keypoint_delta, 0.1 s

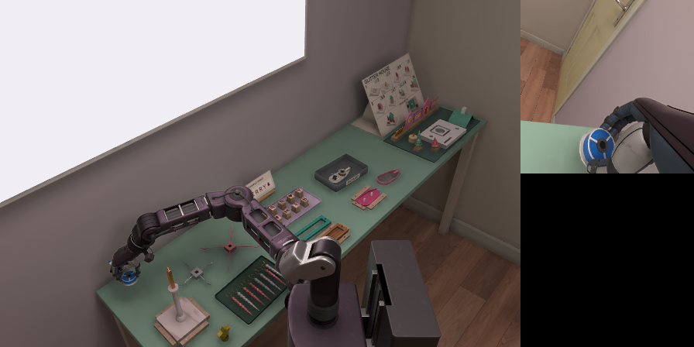R -448 1046 860, -1 100 -1, -99 -1 -16, 35, tips 13 15 104, 20 62 105, 5 62 105, -8 34 49, -18 34 44. Base. Camera 1173, -3 62 79, 100 5 0

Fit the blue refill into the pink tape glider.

R500492501485500498514500502t502520495i499490498m500489497r500501499l500500500
